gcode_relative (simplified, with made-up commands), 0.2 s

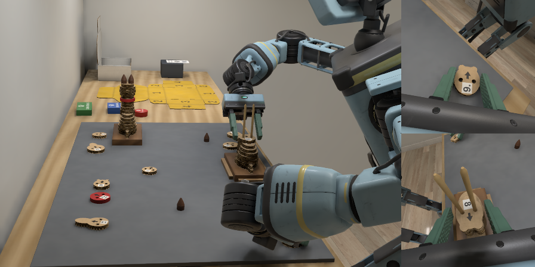R 415 -30 108, -26 73 -63, 94 34 0, 55. L 269 346 25, -42 -71 -56, -86 51 0, 42. Base. Camera 272 1290 515, 19 -94 -30, -98 -21 4

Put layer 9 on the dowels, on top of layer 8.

T1 G91 G1 X5.3 Y-8.0 Z7.2 A0.0 B0.0 C0.0 S62.9
T2 G91 G1 X2.6 Y-5.0 Z8.8 A-0.3 B0.1 C0.2 S32.3
